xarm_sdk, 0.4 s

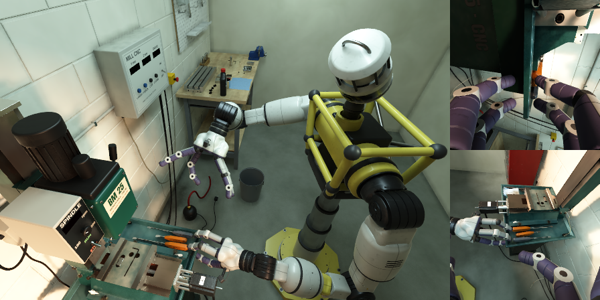R 718 122 292, 42 58 -70, 90 -39 21, 202, tips 29 -158 208, 29 164 206, -29 -3 223, -29 -164 206. L 723 256 2, 87 -42 -25, 25 -6 97, 42, tips 30 34 235, 29 -34 234, -29 -33 235, -29 33 235. Camera 595 816 1065, -1 -76 -64, -100 2 0
right.set_servo_cartesian([718.1, 121.7, 292.2, 163.5, -42.8, 77.8])
right.set_gripper_position(850)
right.move_thumb(29.5, -158.4, 208.0)
right.move_index(29.5, 163.7, 206.1)
right.move_middle(-29.5, -3.4, 222.7)
right.move_ring(-29.5, -163.7, 206.2)
left.set_servo_cartesian([722.9, 255.8, 2.4, 104.7, 3.2, 65.2])
left.set_gripper_position(178)
left.move_thumb(29.5, 33.6, 234.8)
left.move_index(29.5, -34.2, 234.4)
left.move_middle(-29.5, -33.1, 234.6)
left.move_ring(-29.5, 33.1, 234.7)

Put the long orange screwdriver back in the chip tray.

right.set_servo_cartesian([718.0, 121.5, 292.3, 163.5, -42.9, 77.8])
right.move_thumb(29.5, -139.4, 222.0)
right.move_index(29.5, 118.7, 231.2)
right.move_middle(-29.5, 36.6, 237.7)
right.move_ring(-29.5, -118.7, 231.2)
left.set_servo_cartesian([723.0, 256.6, 2.2, 104.8, 3.2, 65.3])
left.set_gripper_position(207)
left.move_thumb(29.5, 39.8, 234.1)
left.move_index(29.5, -40.2, 234.4)
left.move_middle(-29.5, -40.1, 234.6)
left.move_ring(-29.5, 40.1, 234.7)
